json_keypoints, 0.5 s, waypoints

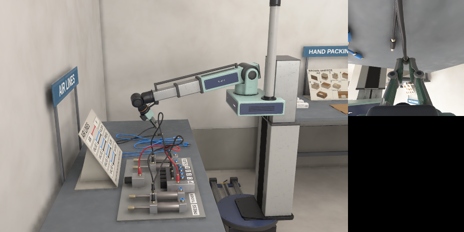R 626 17 884, -50 -31 -81, 52 -85 0, 12. Base. Camera 632 2211 1591, -5 -96 -28, -100 6 -1
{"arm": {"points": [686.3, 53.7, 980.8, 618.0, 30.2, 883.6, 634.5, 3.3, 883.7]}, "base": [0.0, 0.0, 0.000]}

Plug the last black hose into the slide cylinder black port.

{"arm": {"points": [704.1, 67.7, 1199.2, 675.8, 68.4, 1082.2, 682.4, 49.5, 1082.2]}, "base": [0.0, -0.1, 0.000]}
